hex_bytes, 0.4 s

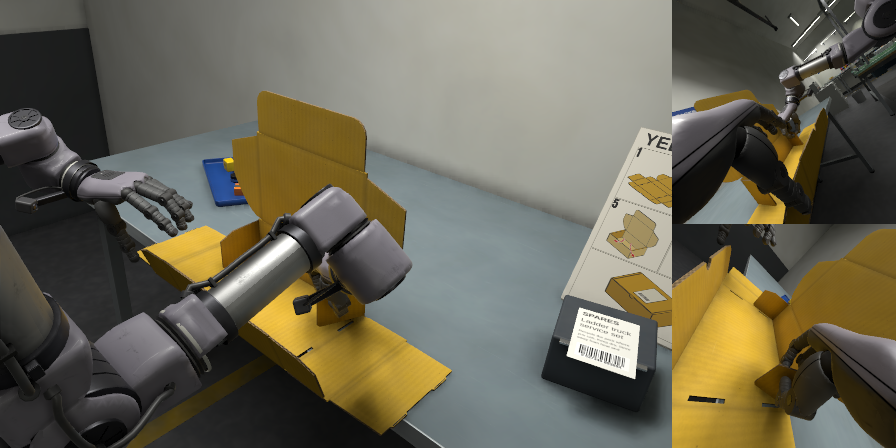R 9 476 655, 7 95 31, -38 -26 89, 0, tips 14 37 107, 21 51 108, 5 46 61, -12 43 56, -28 40 51. L -261 417 716, 60 77 -23, -71 64 28, 96, tips 15 11 123, 26 -103 125, 5 -104 125, -16 -104 122, -39 -97 106. Base. Camera 1317, 2 47 88, 100 -4 0

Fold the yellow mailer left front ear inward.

800800800800800800FFF80080080080080080080080080080080080080080080073C8B799580D82582C16A8017A48157FA83580C800812800800800800800800800800800800
